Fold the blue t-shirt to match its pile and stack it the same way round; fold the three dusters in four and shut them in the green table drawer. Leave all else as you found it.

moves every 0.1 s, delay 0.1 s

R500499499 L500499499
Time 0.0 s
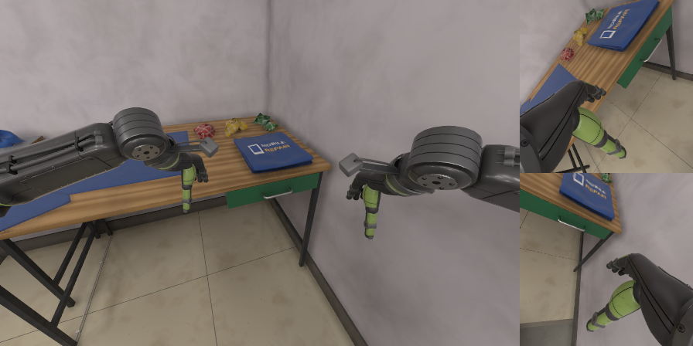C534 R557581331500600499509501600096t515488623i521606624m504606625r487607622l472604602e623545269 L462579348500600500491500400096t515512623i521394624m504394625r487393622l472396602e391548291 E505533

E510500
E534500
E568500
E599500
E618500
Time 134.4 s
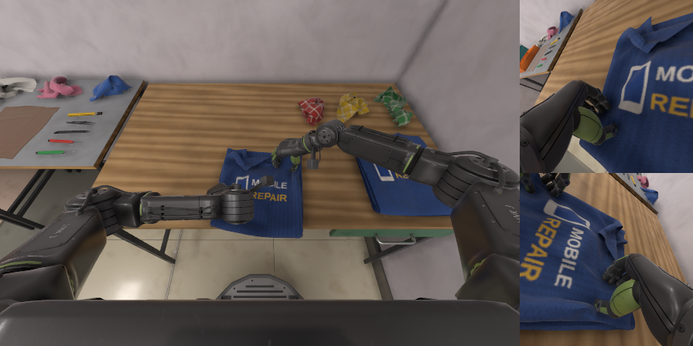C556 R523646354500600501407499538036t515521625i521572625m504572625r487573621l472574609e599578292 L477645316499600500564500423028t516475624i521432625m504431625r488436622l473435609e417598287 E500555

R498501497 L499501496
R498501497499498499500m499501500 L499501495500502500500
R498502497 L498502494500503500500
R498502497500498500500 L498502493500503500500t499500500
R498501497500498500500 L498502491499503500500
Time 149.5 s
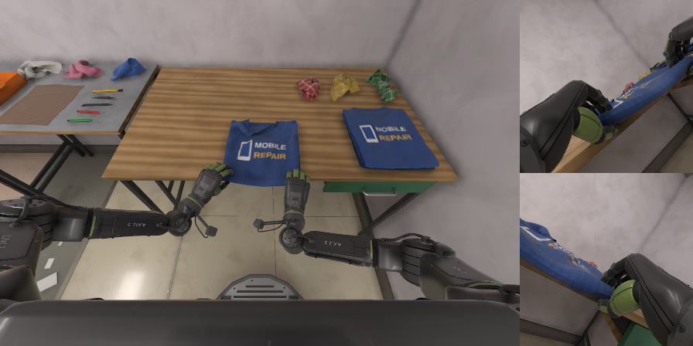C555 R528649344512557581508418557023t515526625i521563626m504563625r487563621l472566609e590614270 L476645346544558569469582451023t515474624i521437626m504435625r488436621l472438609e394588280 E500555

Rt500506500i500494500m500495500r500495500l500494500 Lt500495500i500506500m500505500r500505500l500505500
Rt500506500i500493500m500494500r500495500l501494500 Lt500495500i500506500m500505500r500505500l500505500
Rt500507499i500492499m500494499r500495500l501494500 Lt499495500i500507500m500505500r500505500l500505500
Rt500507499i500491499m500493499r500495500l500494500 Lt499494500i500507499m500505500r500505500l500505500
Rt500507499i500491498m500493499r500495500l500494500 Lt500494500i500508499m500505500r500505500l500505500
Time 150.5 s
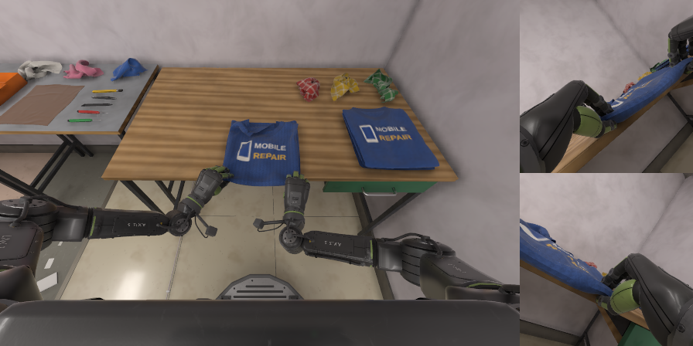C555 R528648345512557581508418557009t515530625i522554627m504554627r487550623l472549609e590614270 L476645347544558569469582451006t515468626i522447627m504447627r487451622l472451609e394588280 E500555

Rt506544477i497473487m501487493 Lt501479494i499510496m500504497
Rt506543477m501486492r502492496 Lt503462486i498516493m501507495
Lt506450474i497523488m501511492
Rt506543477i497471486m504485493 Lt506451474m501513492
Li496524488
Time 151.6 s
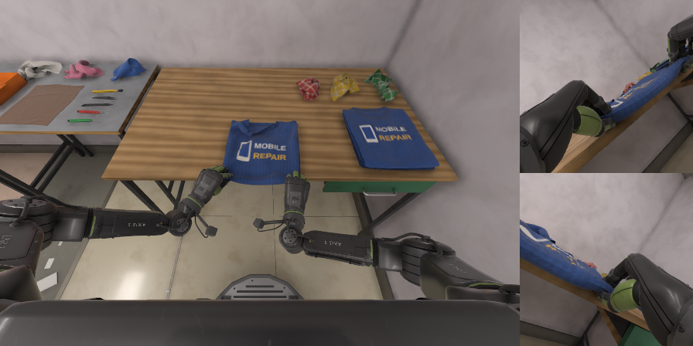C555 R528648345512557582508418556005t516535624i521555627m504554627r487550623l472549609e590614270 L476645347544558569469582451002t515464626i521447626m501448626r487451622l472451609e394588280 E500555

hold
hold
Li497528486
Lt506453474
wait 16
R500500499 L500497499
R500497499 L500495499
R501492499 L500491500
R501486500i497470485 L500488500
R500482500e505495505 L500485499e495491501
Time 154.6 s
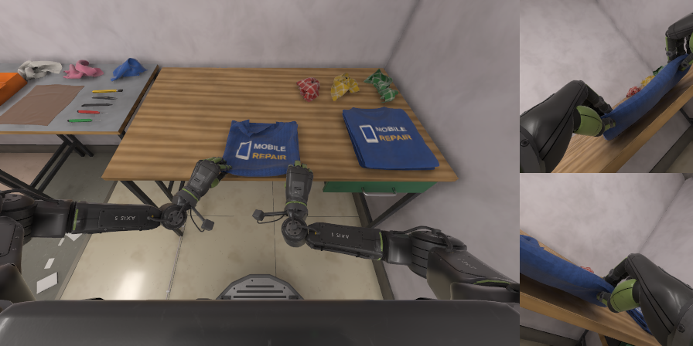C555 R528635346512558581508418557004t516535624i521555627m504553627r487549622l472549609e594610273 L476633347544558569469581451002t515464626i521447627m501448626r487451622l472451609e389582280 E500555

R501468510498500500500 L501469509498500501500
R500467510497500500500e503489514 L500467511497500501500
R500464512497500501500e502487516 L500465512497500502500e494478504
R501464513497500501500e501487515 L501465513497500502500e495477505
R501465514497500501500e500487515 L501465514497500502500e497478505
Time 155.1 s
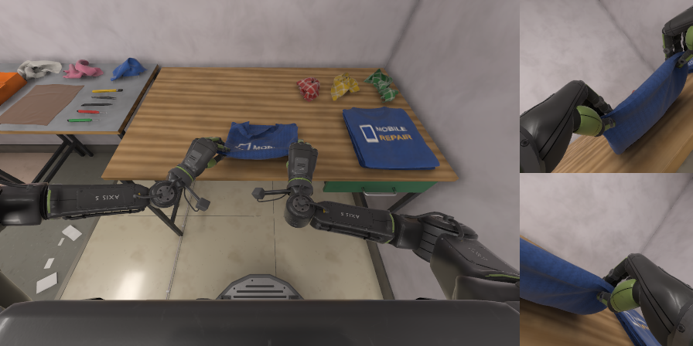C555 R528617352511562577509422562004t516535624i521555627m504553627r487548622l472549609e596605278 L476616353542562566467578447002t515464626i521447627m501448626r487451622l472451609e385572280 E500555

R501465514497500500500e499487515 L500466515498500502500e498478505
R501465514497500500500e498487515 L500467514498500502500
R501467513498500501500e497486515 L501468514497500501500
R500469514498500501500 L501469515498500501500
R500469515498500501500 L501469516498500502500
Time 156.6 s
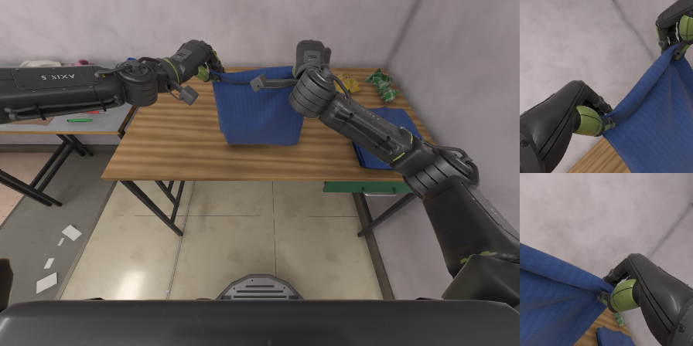C556 R528570381510573567511432573004t516534625i521554627m504553627r487548622l472549609e588580301 L476570382537573558461568438002t515464626i521447626m501448626r487451622l472451609e392535289 E500555

R502474512 L501475512
R501474511499500500500 L501475511499500501500
R501475510499500500500e495482508 L501475510499500502500
R501477509499500501500 L501476509499499502500
R501477508499500501500 L501477508499499501500
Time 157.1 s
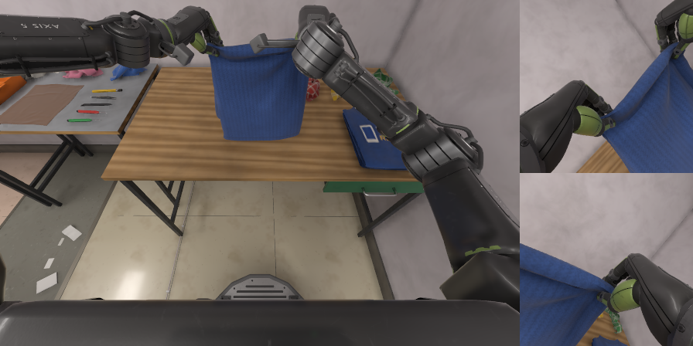C556 R528557388510575565511434574004t516534625i521554627m504553627r487548622l472549609e585571306 L476558389535575555459566437002t515464626i521447626m501448626r487451622l472451609e399522291 E500555

R501478507499500500500 L501477508
R501482505499500500500 L500481506499500500500
R500487503 L500487503
R501492501 L500492500
L500497499500500501500
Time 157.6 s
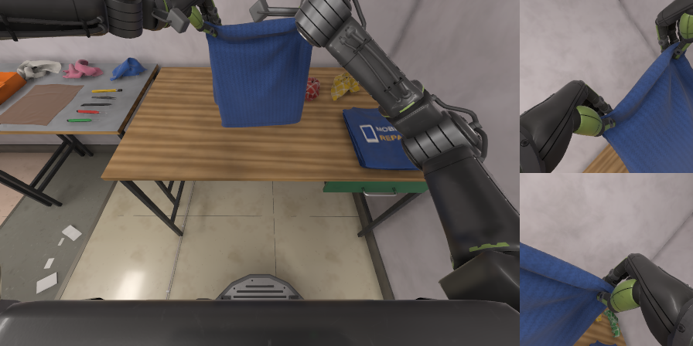C556 R528549392509577564511436576004t516534625i521554627m504553627r488548622l472549609e581565309 L476549393535576554459565435002t515464626i521447626m501448626r487451622l472451609e405513290 E500555

hold
hold
hold
hold
L501499498
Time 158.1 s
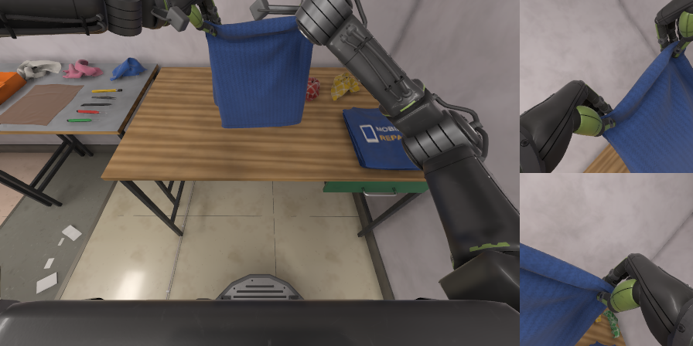C556 R528549392509576564511435576004t516534625i521554627m504553627r488548622l472549609e581564309 L476549393534577554459564435002t515464626i521447626m501448626r487451622l472451609e405512290 E500555

L501499497
R501499498
hold
hold
L501499499
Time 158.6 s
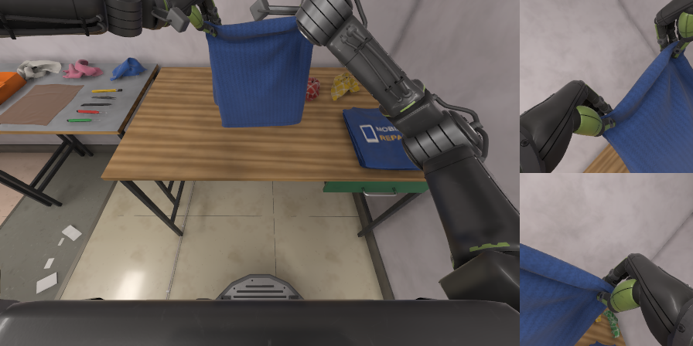C556 R528549392509576564511435576004t516534625i521554627m504553627r488548622l472549609e581564309 L476549393534577554459564435002t515464626i521447626m501448626r487451622l472451609e405512290 E500555

hold
hold
hold
hold
hold
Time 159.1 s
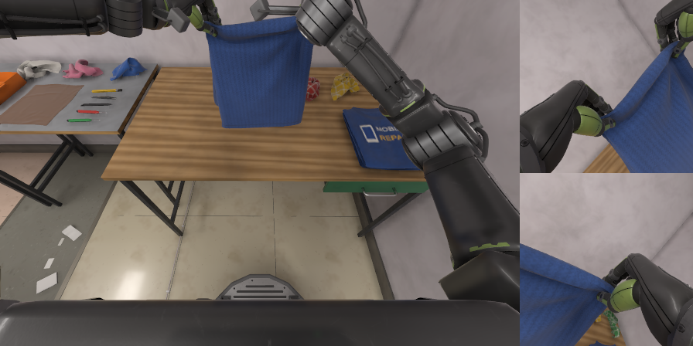C556 R528549392509576564511435576004t516534625i521554627m504553627r488548622l472549609e581564309 L476549393534577554459564435002t515464626i521447626m501448626r487451622l472451609e405512290 E500555

hold
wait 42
B501499499
B506494493
B516486484
R504500501 B526477474
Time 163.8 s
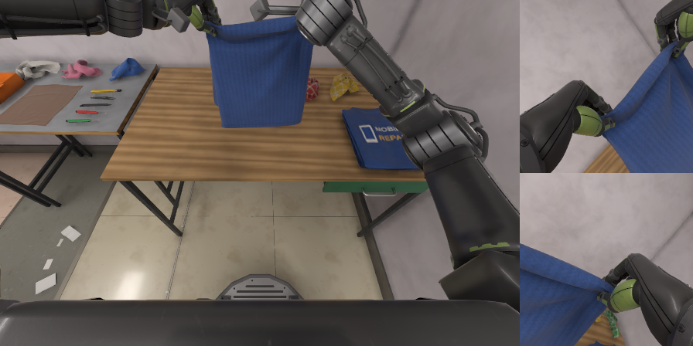C555 R529548392510576564511435575004t516534625i521554627m504553627r488548622l472549609e582565310 L476549393535576555459565436002t515464626i521447626m501448626r487451622l472451609e406512291 E500555

B534468466
B539462459
B543458455
B545456453
B545456453
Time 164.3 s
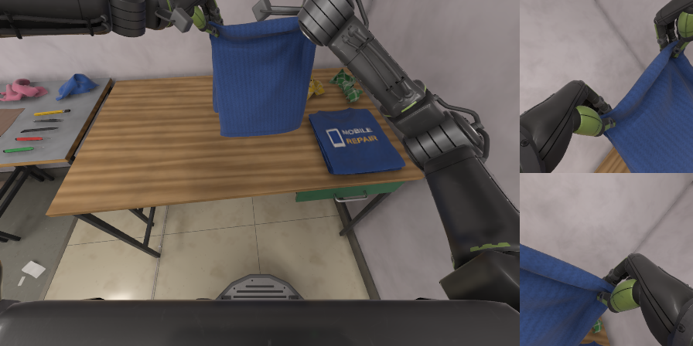C556 R529549392510577563511436576005t516534625i521554627m504553627r488548622l472549609e582565308 L477549393534577554459564435002t515464626i521447626m501448626r487451622l472451609e406512290 E500555

B543458455
B539463460
B534469465
Lt506453474 B525477474
B514487485
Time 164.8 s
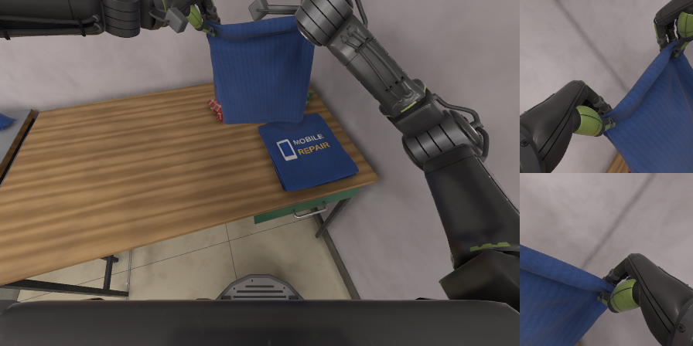C556 R527550390509577563512436576005t515534625i521554627m504553627r488548622l472549609e577564305 L475549390533577554458564435002t515464626i521447627m501448626r487451622l472451609e400512285 E500555

B505496495
hold
hold
hold
hold
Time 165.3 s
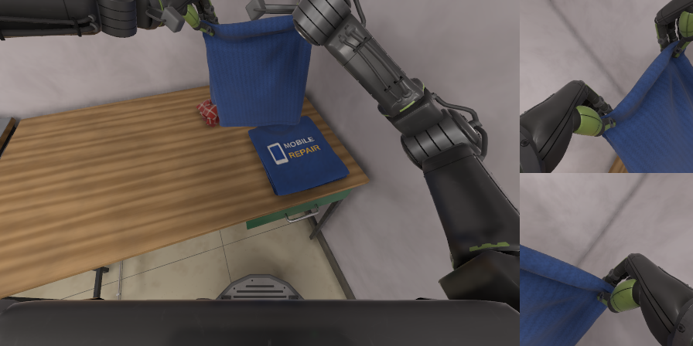C556 R527548390509576564511435575005t515534625i521554627m504553627r488548622l472549609e580564308 L475548391534576555459565435002t516464626i521447627m501448626r487452622l472451609e403512287 E500555

hold
hold
hold
hold
hold
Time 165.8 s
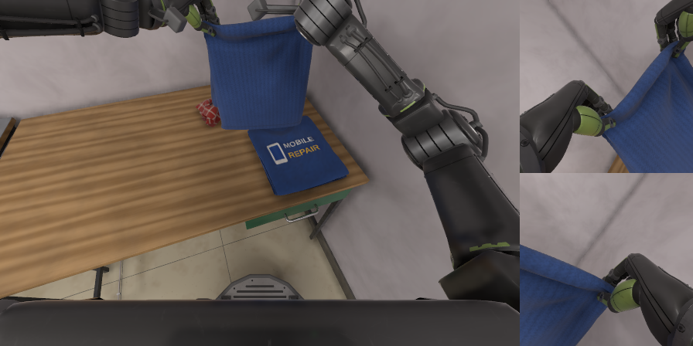C556 R527548390509576564511435576005t515534625i521554627m504553627r488548622l472549609e580564308 L475549391534577554459564435002t516464626i521447627m501448626r487452622l472451609e402512287 E500555

hold
hold
hold
hold
hold
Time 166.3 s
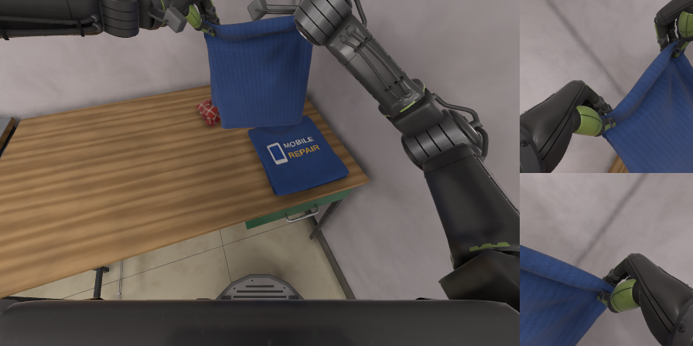C556 R527548390509576564511435576005t515534625i521554627m504553627r488548622l472549609e580564307 L475549391534577554459564435002t516464626i521447627m501448626r487452622l472451609e402512287 E500555

hold
hold
hold
hold
hold
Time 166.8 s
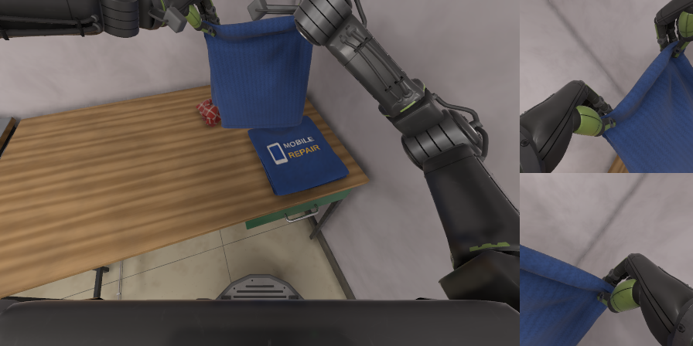C556 R527548390509576564511435576005t515534625i521554627m504553627r488548622l472549609e580564307 L475549391534577554459564435002t516464626i521447627m501448626r487452622l472451609e402512287 E500555

hold
hold
hold
hold
hold
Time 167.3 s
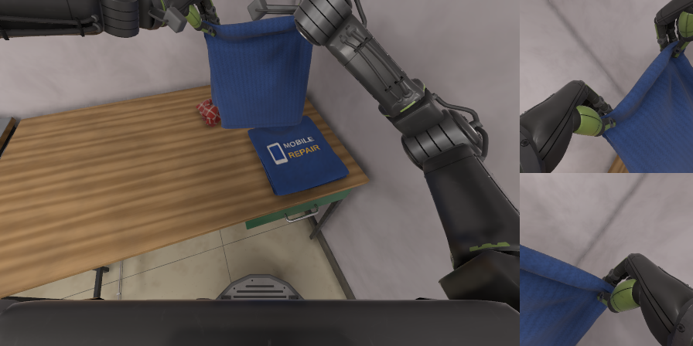C556 R527549390509576564511435576005t515534625i521554627m504553627r488548622l472549609e580564307 L475549391534577554459564435002t516464626i521447627m501448626r487452622l472451609e403512287 E500555

hold
hold
hold
hold
hold
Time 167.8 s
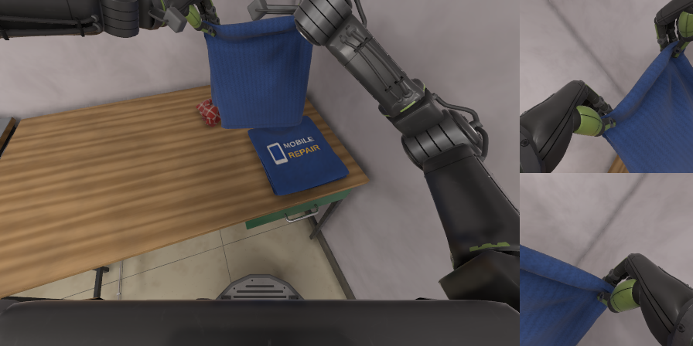C556 R527549390509576564511435576005t515534625i521554627m504553627r488548622l472549609e580564307 L475549391534577554459564435002t516464626i521447627m501448626r487452622l472451609e403512287 E500555

hold
hold
hold
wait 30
R499499499 L500499498
R502499504500498500500 L503499500500498500500
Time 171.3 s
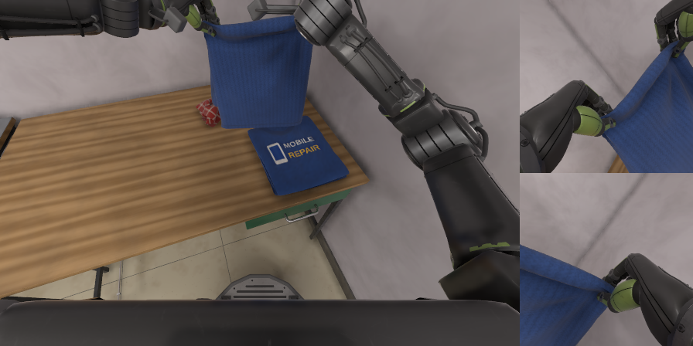C556 R527549390509576564511435576005t515534625i521554627m504553627r488548622l472549609e580564307 L475549391534577554459564435002t516464626i521447627m501448626r487452622l472451609e403512287 E500555

R506499510500496500500 L506499503500496500500
R512499517500495500500 L511500506500494500500
R514499522500493500500 L514500508500493500500
R514499523500493500500 L515499509500493500500
R513499522501493500500 L514499509501493500500
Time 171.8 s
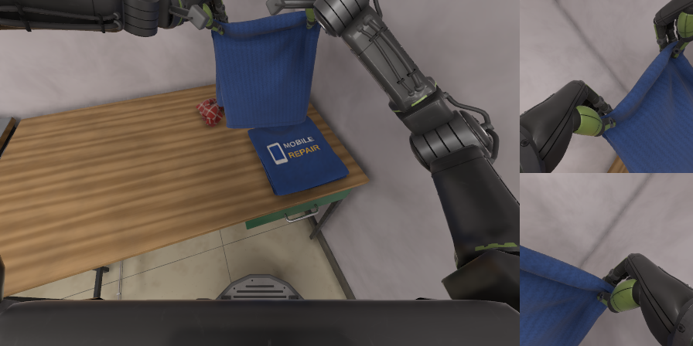C556 R533549399504577564504436577005t515534625i521554627m504553627r488548622l472549609e583564306 L481549395529577557465564432002t515464626i521447627m501448626r487452622l472451609e409509290 E500555

R512499520501493500500 L512500508501493500500
R511500519501494501500 L511501507500493500500e527501513
R510499518500494501500 L511500507500494500500e526503513
R510500516500495500500 L510501506500495500500e525504513
R509499514501495500500 L509501505500495500500e523504511
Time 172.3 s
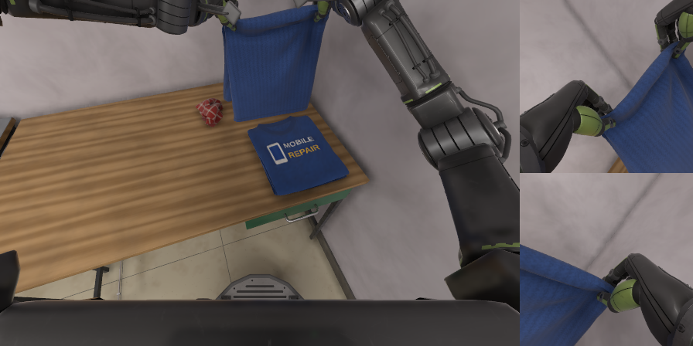C556 R539549411495577564495436577004t516534625i521554627m504553627r488548622l472549609e585562306 L488549400522576560473564428002t515464626i521447627m501448626r487452622l472451609e420507294 E500555

R507500513501496500500 L508501504500495500500e522506511
R506501511500497500500 L507501504500496500500e520507511
R504502509500497500500 L506502504500497500500e518508511
R504502507501497500500 L504503503500497500500e515510511
R503504506 L504506502501498500500
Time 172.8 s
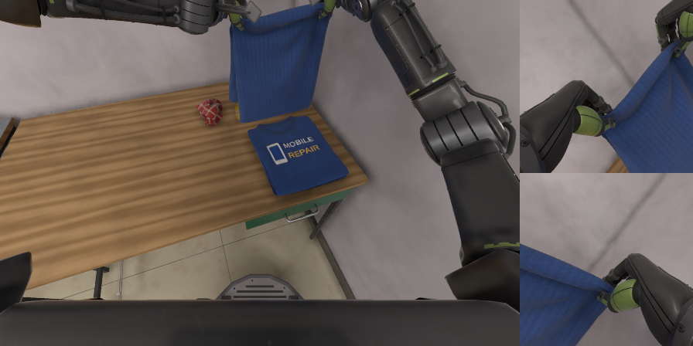C556 R543551418491577564490436576004t516534625i521554627m504553627r488548622l472549609e584560306 L492550403518577562479564426002t515464626i521447627m501448626r487452622l472451609e427508298 E500555

R503507505500498500500 L503509502501498500500e511516512
R502511505 L502512502500498500500e509520513
R501515504500498500500 L502515502e506524514
R500517502 L501517502500498500500e505525513
R500513500 L500514500
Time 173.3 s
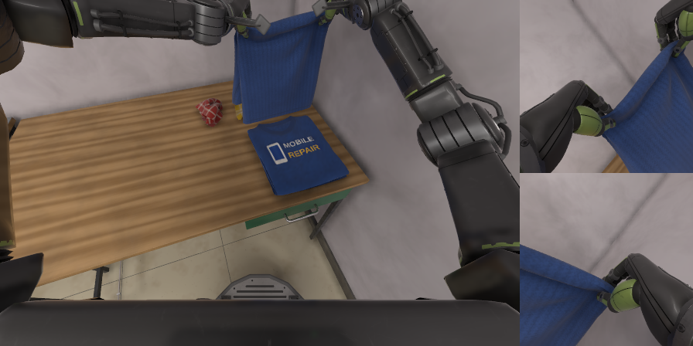C556 R544557422489577563487436575004t516534625i521554627m504553627r488548622l472549609e583560306 L494556406516577562481564426002t515464626i521447627m501448626r487452622l472451609e427516302 E500555

R499510498 L500510499
R499504497 L499504498
hold
hold
hold
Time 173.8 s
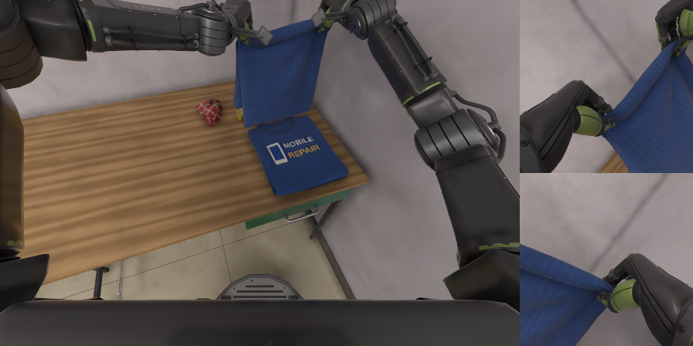C556 R545560422489576563487436575004t516534625i521554627m504553627r488548622l472549609e584563306 L495560406515577563482564426002t515464626i521447627m501448626r487452622l472451609e427520304 E500555

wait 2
R497499497 L497500498
R496499497 L496500497
R496499497
R497499497
hold
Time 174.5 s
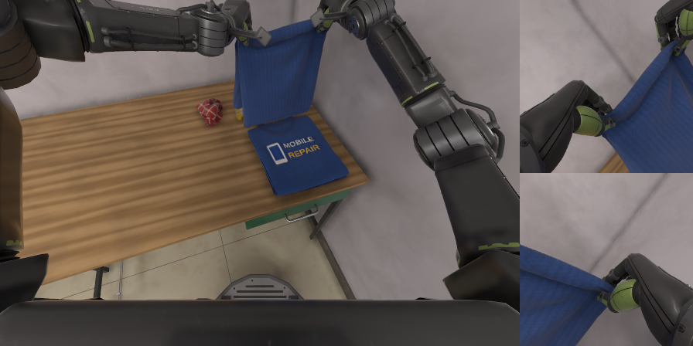C556 R544560422489577563487436575004t516534625i521554627m504553627r488548622l472549609e583563306 L494561406515577563482564426002t515464626i521447627m501448626r487452622l472451609e426520304 E500555

hold
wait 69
R498500499 L498500500
R498501502 L497502503
R497503503 L497504504
R498505502 L498505503
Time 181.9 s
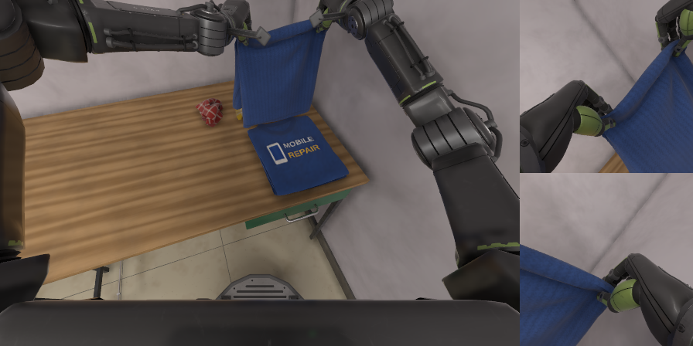C556 R544561424489577563487436575004t516534625i521554627m504553627r488548622l472549609e582563307 L494561407515577563482564426002t515464626i521447627m501448626r487452622l472451609e427521304 E500555

R499506499 L499506500
R499506496 L500507496
R500507492 L500507493
R501508490 L501508491
R502508489 L501509490
